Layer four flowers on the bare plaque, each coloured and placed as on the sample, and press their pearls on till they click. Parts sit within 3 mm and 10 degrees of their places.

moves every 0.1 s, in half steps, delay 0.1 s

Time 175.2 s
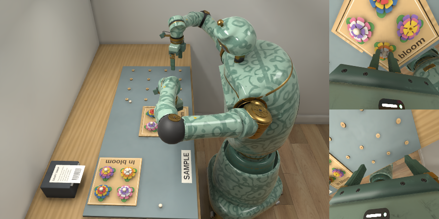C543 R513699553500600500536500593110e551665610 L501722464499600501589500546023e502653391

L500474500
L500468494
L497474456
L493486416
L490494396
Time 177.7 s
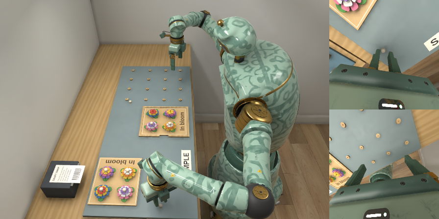C543 R513699553500600500536500593110e551665610 L490722368500600501589500546023e557669339

hold
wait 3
L498514498500506500500
L496526496498512500500
L498528498
L500522500500504500500
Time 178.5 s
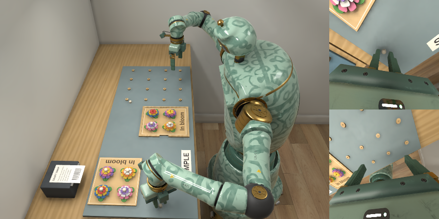C543 R513699553500600500536500593110e551665610 L489725368500600500591500542023e557670340

L502512500
L502506500
L502504500
hold
hold
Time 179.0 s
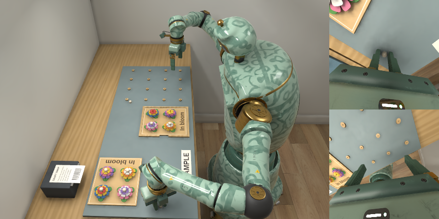C543 R513699553500600500536500593110e551665610 L489728368500600500592500540023e557670340

L500498500500500500485
hold
hold
hold
L502496500
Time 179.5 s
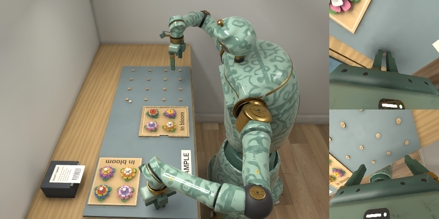C543 R513699553500600500536500593110e551665610 L489728368500600500592500540013e557670340

L502484500
L500468506
L504448532
L507438560500498500500
L511452583
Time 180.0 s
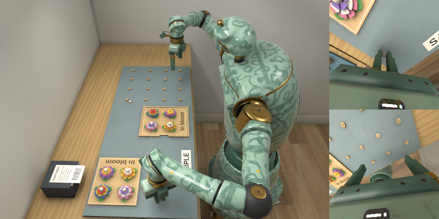C543 R513699553500600500536500593110e551665610 L489722370500600500592500540013e556669340

L512472599e455474514
L512488605
L512496607502498500500
L512500607
L512498607502498502500
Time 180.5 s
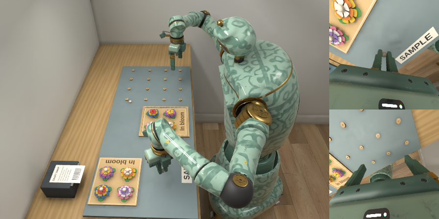C543 R513699553500600500536500593110e551665610 L492715396500600499591500542013e544663344

L513498609
L515498609502498500500
L515500609
L513500609502498500500
L512500607e432466584
